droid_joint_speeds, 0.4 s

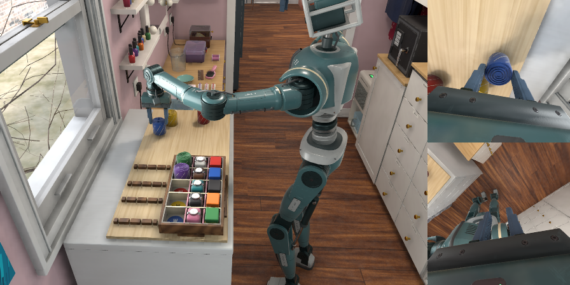R joints 169 46 -121 96 -36 115 -132, 290 -250 425, 1 0 -100, -1 -100 0, 30. L joints 87 44 -80 61 -95 95 -48, 580 359 78, 1 -1 -100, 91 42 0, 53. Torso joints 490. Base. Camera -217 1388 843, 39 -73 -56, -89 -47 0

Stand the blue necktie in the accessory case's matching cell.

[0.00, -0.01, 0.00, 0.00, 0.00, 0.00, 0.00, 0.72, 0.25, 0.25, 0.08, 0.18, 0.07, 0.32, -0.06, 0.56, 0.000, 0.000, 0.000, 0.000]
